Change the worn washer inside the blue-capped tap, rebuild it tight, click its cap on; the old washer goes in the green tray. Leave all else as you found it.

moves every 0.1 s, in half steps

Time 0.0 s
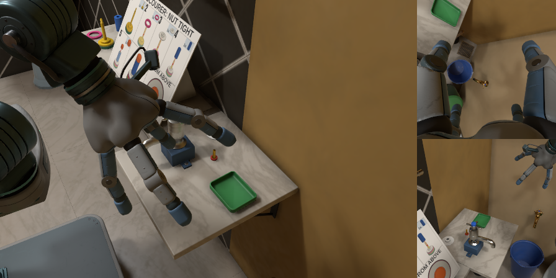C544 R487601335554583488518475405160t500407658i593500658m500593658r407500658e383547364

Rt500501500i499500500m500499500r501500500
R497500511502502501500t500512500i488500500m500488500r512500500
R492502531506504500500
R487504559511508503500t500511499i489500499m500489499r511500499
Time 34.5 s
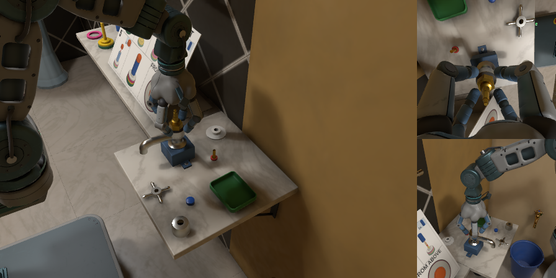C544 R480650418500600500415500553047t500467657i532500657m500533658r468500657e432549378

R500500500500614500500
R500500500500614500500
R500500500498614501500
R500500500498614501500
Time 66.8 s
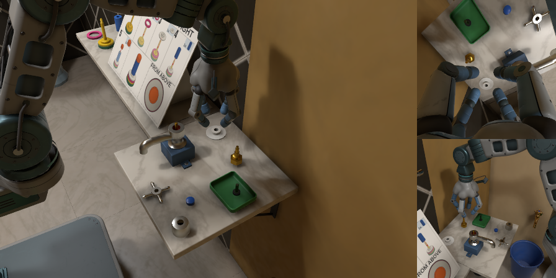C544 R507640413503600501434501575044t500468657i531500657m500531658r469500658e443551381

R565518489499536502500
R560526492499534502500
R550536493499530502500
R535542493500524500500
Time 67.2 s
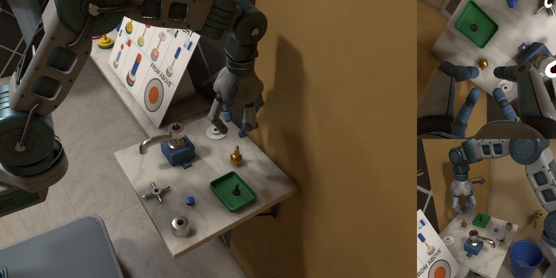C544 R517645411500600500452500588044t500468657i531500657m500531658r469500658e454557385

R520540497500516500500
R508530498500510500500
R502516499
hold
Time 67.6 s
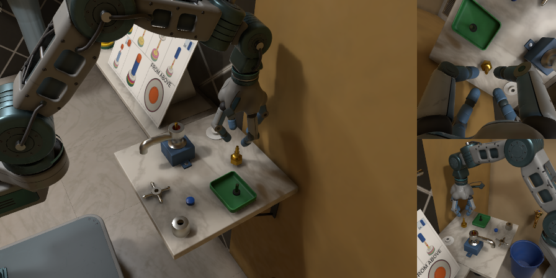C544 R520651411500600500460500591044t500468657i531500657m500531658r469500658e458560386

hold
hold
R500504500500506500500
R500512500500514500500
R500524500500522500500
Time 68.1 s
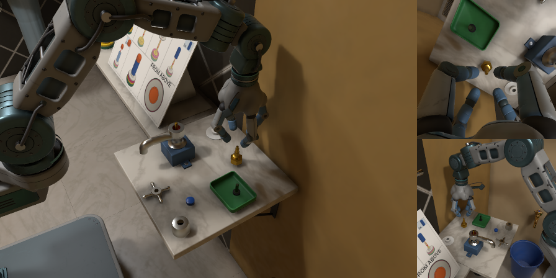C544 R520652411500600500462500593044t500468657i531500657m500531658r469500658e458560386

R498536501500526500500
R500554500500520500500
R500572500500512500500
R500570500
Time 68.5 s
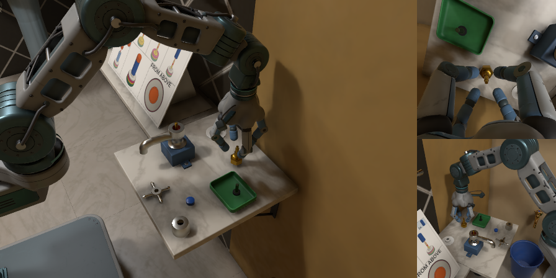C544 R520664411499600500478500597044t500468657i531500657m500531658r469500658e461564388

R500558500t500504500i495500500m500495500r505500500
R500540500
R500528500t500504500i495500500m500495500r505500500e506516498
R498514501t500504500i495500500m500495500r506500500
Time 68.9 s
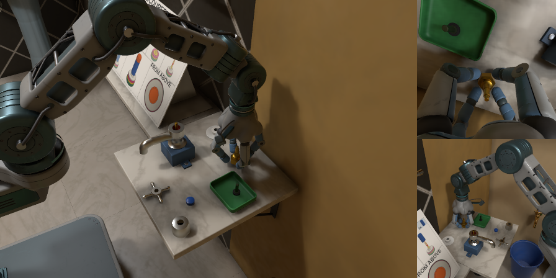C544 R520673411500600500478500598036t500472657i527500657m500527658r473500658e464568389

Rt500504500i495500500m500495500r505500500
Rt500504500i495500500m500495500r506500500
Rt500504501i498500500m500497500r500500499
Rt500504499i493500497m500493497r508500497
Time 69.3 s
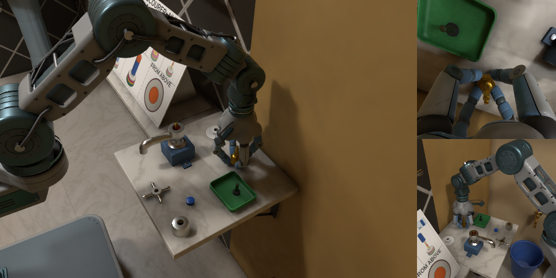C544 R520674411500600500478500598029t500476658i524500658m500524658r476500658e464569388

Rt500512494i479500489m500479489r522500489
Rt500520488i468500480m500468480r533500480
Rt500516491i473500485m500473485r528500485
R500496500t500514493i476500487m500475486r525500486
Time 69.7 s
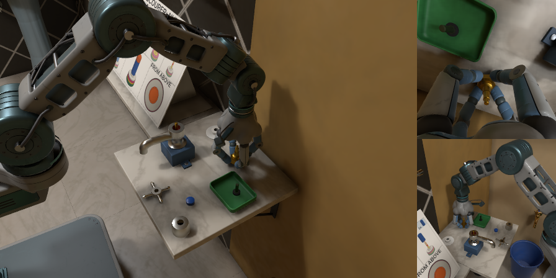C544 R520674411500600500478500598025t500478656i522500657m500522657r478500657e464569388

R500476500500498500500
R500454500500494500500
R496436501500482500500
R490428503500470500500t500515492i474500486m500474485r527500485
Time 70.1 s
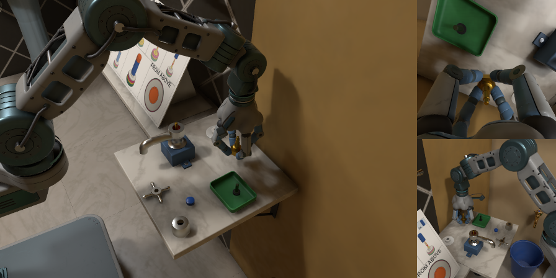C544 R520666411500600500472500596025t500478656i522500657m500522657r478500657e461565387

R484432502500462500500t500517491i471500483m500471482r530500482
R478440504500460500500t500519489i468500480m500468479r533500479
R471452506500462500500t500520489i467500479m500466478r534500478
R466458505498462501500
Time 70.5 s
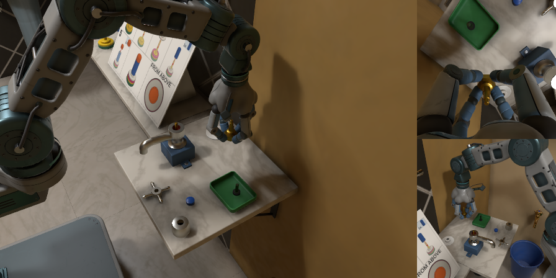C544 R514652412501600500444500583025t500478656i522500657m500522657r478500657e454558385

R462464506498462501500
R458470507501460502500
R455476508501460502500
R454480506500462500500
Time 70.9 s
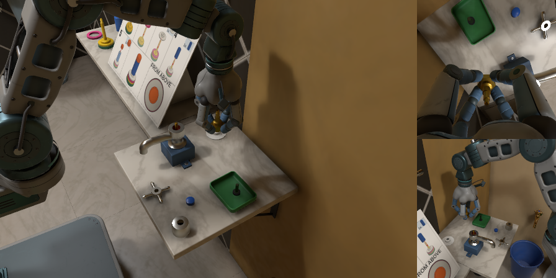C544 R505646413500600500422500563025t500478656i522500657m500522657r478500657e447553383

R453482509500462500500
R451484509501462502500
R448484508499462502500
R449484510498460501500
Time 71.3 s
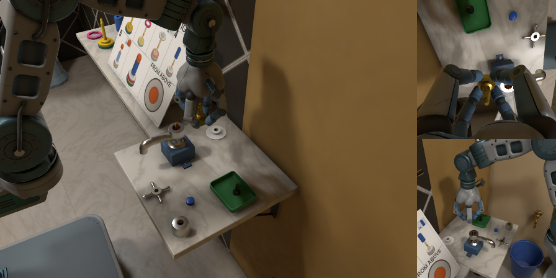C544 R496643415500600500409500542025t500478656i522500657m500522657r478500657e439550380

R445486511500462500500
R442490509501464502500
R446496508501468502500
R453504509501474502500
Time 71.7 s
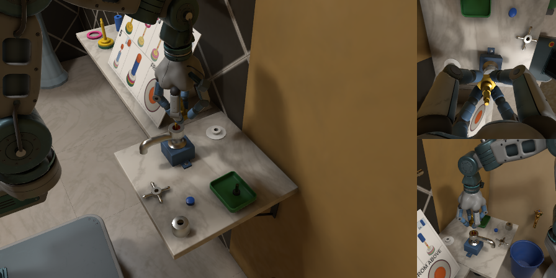C544 R483641417500600500401500514025t500478656i522500657m500522657r478500657e431547378

R469514506500482500500
R484520502500488500500
R496514499
hold
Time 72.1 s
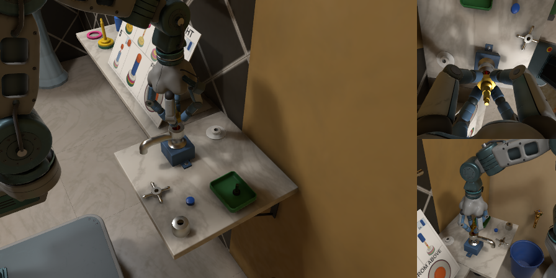C544 R480644418500600500400500507025t500478656i522500657m500522657r478500657e430546377

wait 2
R500500500
R501502502
R501504502
R500508500
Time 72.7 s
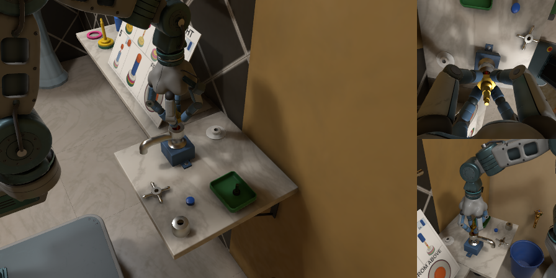C544 R480645418500600500400500507025t500478656i522500657m500522657r478500657e430546378

R500510500
R500510500
R500510500
R500510500
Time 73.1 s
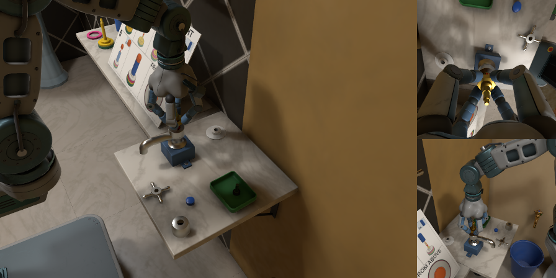C544 R480647418500600500400500507025t500478656i522500657m500522657r478500657e431547378

R500510500
R500510500
R500510500
R500510500
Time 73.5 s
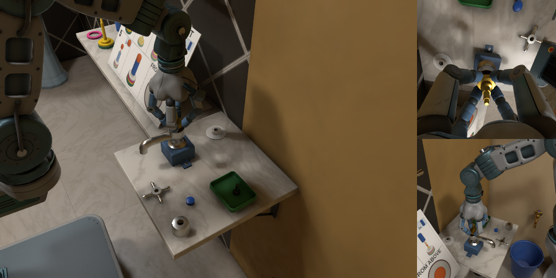C544 R480649418500600500400500507025t500478656i522500657m500521657r478500657e432547379

R500508500
R500500500
hold
hold
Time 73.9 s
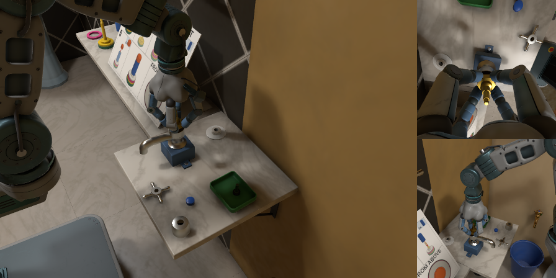C544 R480649418500600500400500507025t500478656i522500657m500521657r478500657e432547379

hold
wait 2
R499500502500508500500
R501500502500546500500
R500502500500586500500
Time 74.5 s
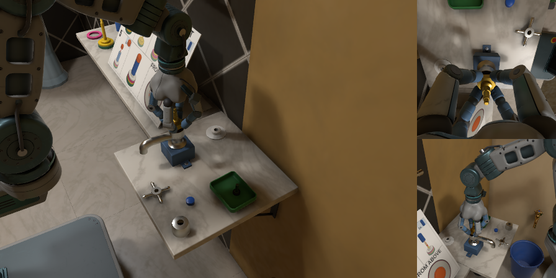C544 R480649418500600500404500529025t500478656i522500657m500521657r478500657e432547379

R500502500500608500500
R500502500500614500500
R500502500498614501500
R500502500498614501500
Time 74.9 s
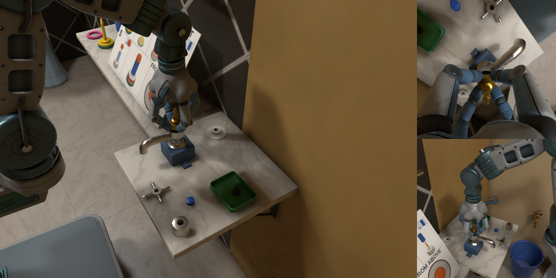C544 R480649418500600500456500590025t500478656i522500657m500521657r478500657e432546380

R500502500500614500500
R500502500500614500500
R500502500498612501500
R500502500498612501500
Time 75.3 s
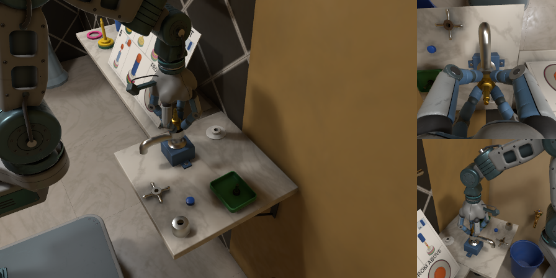C544 R481649418500600500526500596025t500478656i522500657m500521657r478500657e431546381

R500502500500614500500e502500501
R500502500500614500500
R500502500500614500500
R500502500501614502500t500519490i467501479r534501478
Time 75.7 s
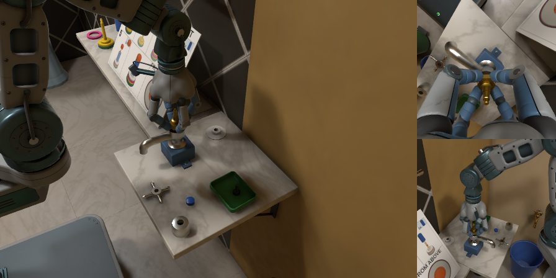C544 R481650418501600500589500545025t500478656i522500657m500521657r478500657e431545382

R500502500501612502500
R500502500500612500500
R500502500500614500500
R500502500500614500500
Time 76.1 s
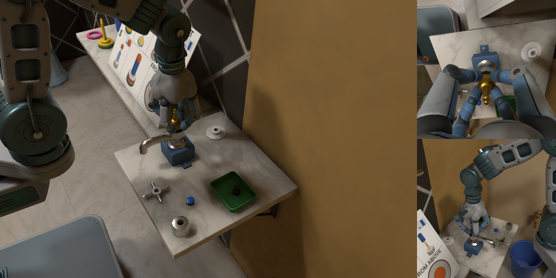C544 R481650418500600500590500455025t500478656i522500657m500521657r478500657e431544384

R500502500500614500500i467501479r534501478
R500502500500614500500i467501479r534501478e499500504
R500502500500612500500i467501479r534501478
R500502500500612500500t500515493i474501485m500473485r527501485
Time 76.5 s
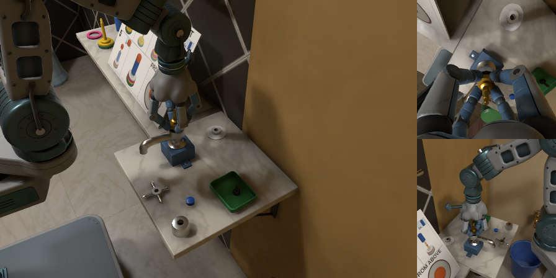C544 R481650418500600499528500404025t500478656i522500657m500521657r478500657e430544386

R498502501500614500500t500505498i491500496m500491496r509500496
R500502500502606499500t500499500i501500500m500501500r499500500
R500502500502568499500t500497500i503500500m500503500r497500500
R500502500500526500500t500495500i505500500m500505500r495500500
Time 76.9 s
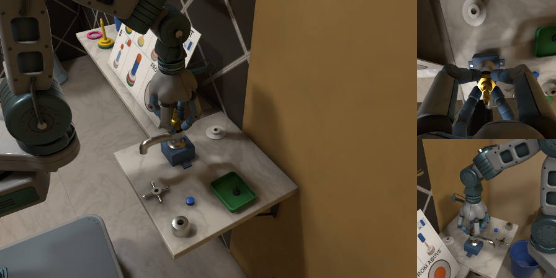C544 R480650418500600500468500405031t500475656i525500657m500524657r476500657e429544388

R500502500t500491500i509500500m500509500r490500500
Rt500492501i508500500m500509500r492500500
Rt500496501i505500500m500506500r495500500
R500500500500492500500m500502500
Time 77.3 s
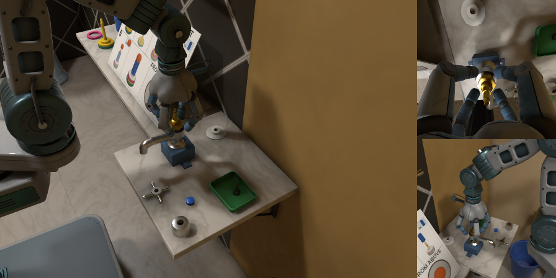C544 R480650418500600500468500405047t500467657i532500657m500533657r468500657e429544388

R500500500500454500500
R500500500500412500500
R500498500500390500500
R500500500500386500500
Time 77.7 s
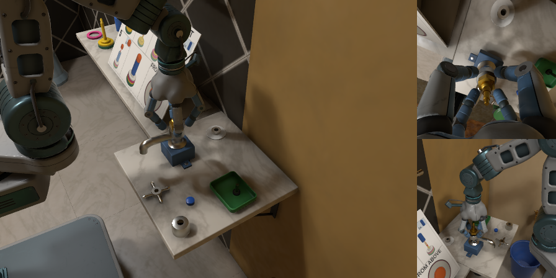C544 R480650418500600500530500405047t500467657i532500657m500533657r468500657e429544387

R500500500500386500500
R500500500500386500500
R500498500500386500500e506504484
R500500500500386500500
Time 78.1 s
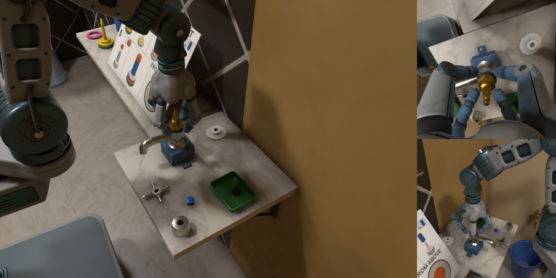C544 R480650418500600500591499458047t500467657i532500657m500533657r468500657e430544384

R500500500501386502500
R501500502501386502500
R500498500500386500500
R499500498500386500500
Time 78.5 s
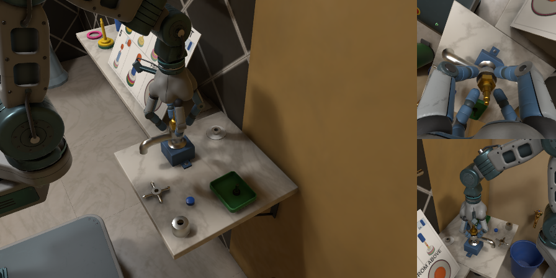C544 R480650418500600500592500540046t500467657i532500657m500533657r468500657e431545383

R500500500500386500500
R500500500500386500500
R500498500500386500500
R500500500500386500500
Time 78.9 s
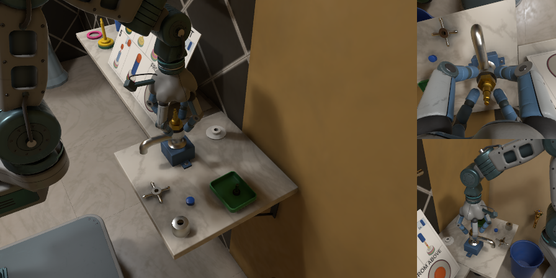C544 R480649418500600500532500595046t500467657i532500657m500533657r468500657e431545381

R501500502500386500500
R500500500500386500500
R500498500500386500500
R500498500500386500500
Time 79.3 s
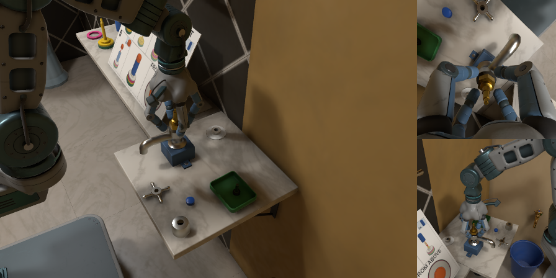C544 R480649418500600500451500587046t500467657i532500657m500533657r468500657e432546381

R500500500500386500500
R500500500500388500500
R500500500500388500500
R500500500500394500500
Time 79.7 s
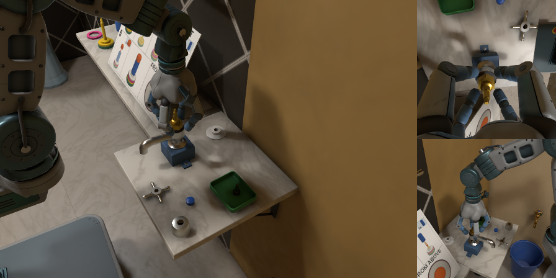C544 R480649418500600500403500524046t500467657i532500657m500533657r468500657e432546380

R500500500500432500500
R500500500500474500500
hold
Rt500506500i495500500m500494500r506500500
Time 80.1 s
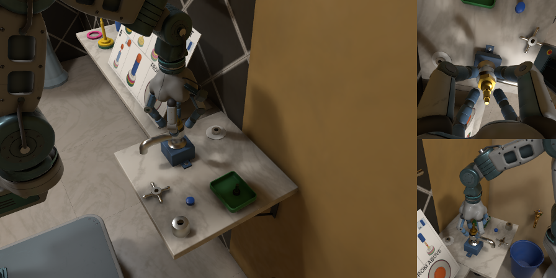C544 R480649418500600500400500503046t500468657i532500657m500533657r468500657e432547380

Rt500512500i489500500m500488500r512500500
Rt500511500i489500500m500488500
Rt500503499i495500499m500495499r505500499
Rt500508495i488500494m500486493r512500493
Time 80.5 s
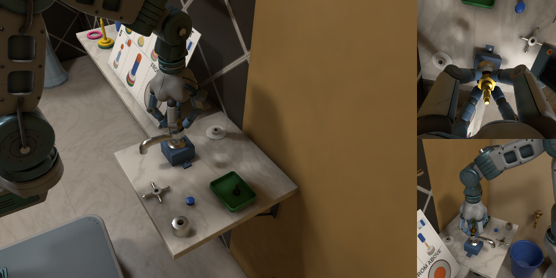C544 R480649418500600500400500503031t500475658i524500657m500525658r477500657e432547380

Rt500517490i477500486m500474484r524500485
R500498500500508500500t500522488i471500482m500469480r529500481e498504492
R500498500499546498500
R499496498499588498500r527500483
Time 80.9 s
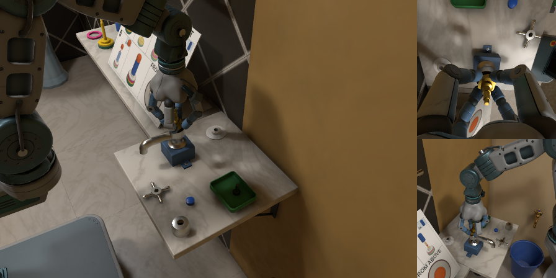C544 R480650418500600500403500525028t500476656i522500656m500523656r479500655e432547379

R500496500500610500500m500470481
R499496498502614499500
R499496498500614500500
R500496500500614500500
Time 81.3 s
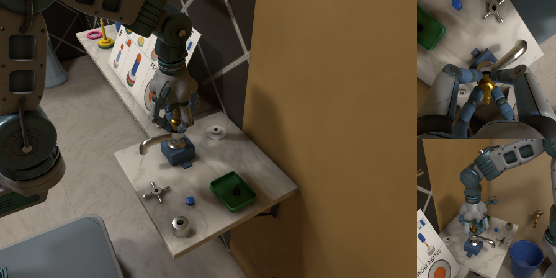C544 R481650418500600500453500588028t500476656i522500656m500523656r479500656e432547380

R500496500500616500500
R498496501500616500500
R498496501500614500500
R498496501500614500500
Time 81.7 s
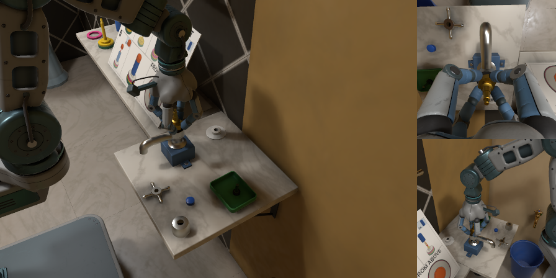C544 R481650418500600500535500594028t500476656i522500656m500523656r479500656e432546381

R498496501500614500500e500500500
R498496501500614500500
R498496501500614500500
R498496501500614500500
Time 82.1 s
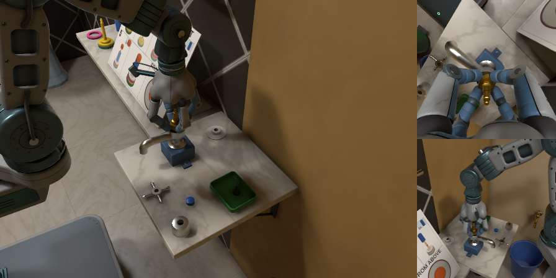C544 R481650418500600500593500537028t500476656i522500656m500523656r479500656e431545382

R500496500500614500500
R500496500500614500500
R500496500500614500500
R500496500500614500500
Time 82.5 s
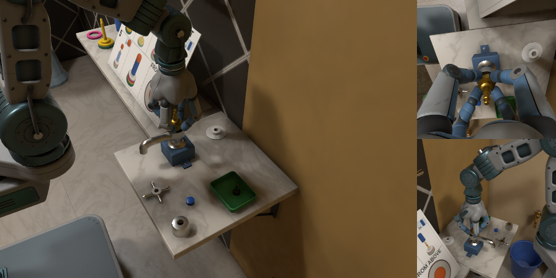C544 R480650418500600500590500456028t500476656i522500656m500523656r479500656e431545384

R501496502500614500500
R501496502500614500500e497498503
R501496502500614500500
R500496500500614500500t500516492i479499488m500476486r521499488
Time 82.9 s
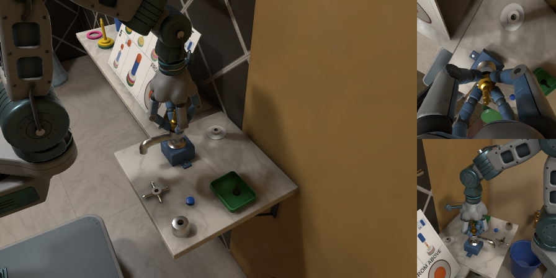C544 R480650418500600500528500404028t500476656i522500656m500523656r479500656e430544386

R501496502500614500500t500505498i492500497m500491497r507500497
R500496500499606498500t500499500i501500500m500501500r499500500
R500498500500568500500t500497500i503500500m500503500r497500500
R500498500500526500500t500495500i505500500m500505500r496500500
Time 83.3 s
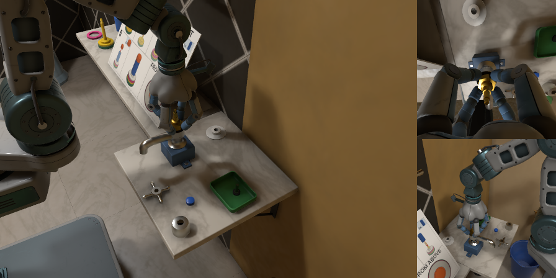C544 R480650418500600500468500405034t500474657i524500656m500526657r476500656e429544388

Rt500493500i508500500m500506499r492500500
Rt500495501i507500501m500506500r492500501
R500500500500492500500
R500500500500454500500m500502501
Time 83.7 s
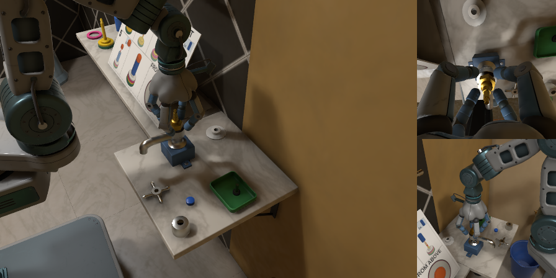C544 R481650418500600500469500405045t500468657i531500657m500532657r469500657e429544388

R500500500500410500500
R500500500500390500500
R499500498500386500500
R500500500500386500500e508504483
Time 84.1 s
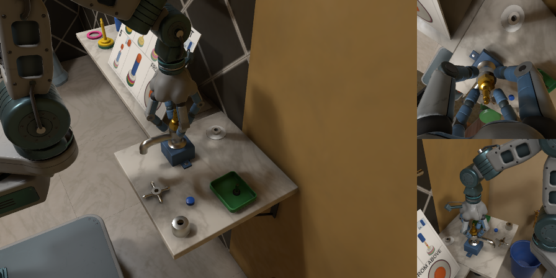C544 R481650418500600500549500413046t500468657i532500657m500533658r468500657e430544386

R500500500500386500500
R500500500500386500500
R500500500500386500500
R500500500500386500500
